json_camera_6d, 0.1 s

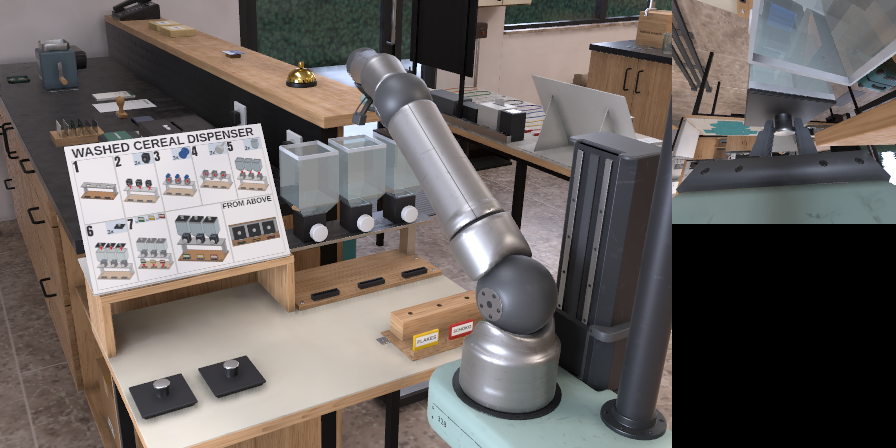R 158 -239 1734, 43 45 78, -78 -24 58, 28. Base. Camera 809, 0 -93 -38
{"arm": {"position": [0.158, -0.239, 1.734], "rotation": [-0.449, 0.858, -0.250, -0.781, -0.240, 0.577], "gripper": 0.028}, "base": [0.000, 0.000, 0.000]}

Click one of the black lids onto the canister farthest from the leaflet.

{"arm": {"position": [0.157, -0.237, 1.735], "rotation": [-0.448, 0.859, -0.248, -0.781, -0.240, 0.577], "gripper": 0.018}, "base": [0.000, 0.000, 0.000]}
